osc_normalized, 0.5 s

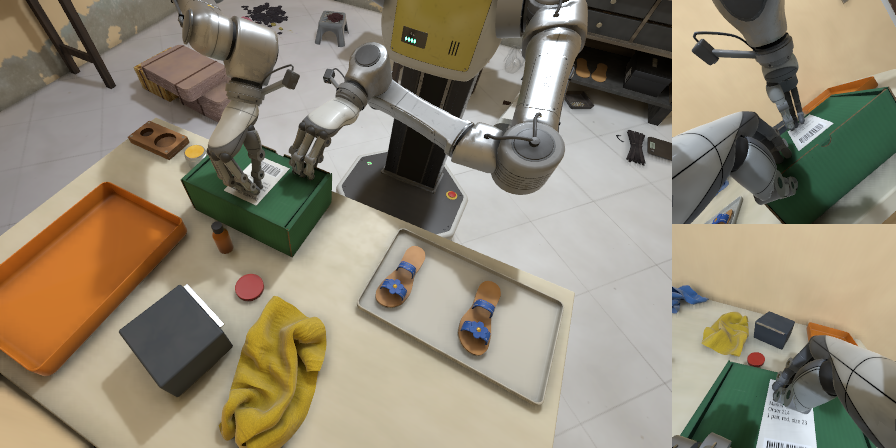R 711 -133 115, 8 32 -95, 98 -21 1, 0, tips 18 44 134, 25 55 135, 6 54 135, -11 54 131. L 605 -84 95, 47 -6 -88, -87 13 -48, 28, tips 15 -28 134, 25 -73 135, 7 -73 134, -12 -73 131. Base. Camera 1038 203 619, -52 -26 -81, -47 88 2

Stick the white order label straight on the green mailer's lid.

[-0.263, 0.002, -0.016, 0.000, 0.000, 0.000, 1.00, 0.000, 0.000, 0.000, 0.000, 0.000, 0.000, 0.000, 0.000, 0.000, 0.000, 0.000, 0.000, 0.000, 0.000, 0.000, 0.000, 0.000, 0.000, 0.47, 0.000, 0.000, 0.000, 0.000, 0.000, 0.000, 0.000, 0.000, 0.000, 0.000, 0.000, 0.000, 0.000, 0.000, 0.000]
